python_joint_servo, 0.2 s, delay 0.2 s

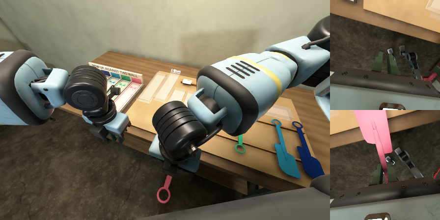R joints 136 20 -103 131 -86 76 -41, 323 -49 63, 0 -1 -100, -49 -87 1, 13. L joints 136 34 -104 118 97 -79 54, 431 117 78, -1 0 -100, -48 -88 1, 14. Torso joints 326. Base. Head -8 49. Camera 217 -11 443, 65 -9 -75, -14 -99 0
right.servo_j([2.375, 0.350, -1.805, 2.293, -1.497, 1.318, -0.724])
right.gripper.move(0.013)
left.servo_j([2.373, 0.589, -1.811, 2.065, 1.702, -1.384, 0.942])
left.gripper.move(0.014)
torso.move(0.326)
base.move(0.000, 0.000, 0.000)
head.move(-0.141, 0.854)

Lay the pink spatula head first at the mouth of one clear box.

right.servo_j([2.304, 0.309, -1.859, 2.240, -1.592, 1.285, -0.726])
right.gripper.move(0.008)
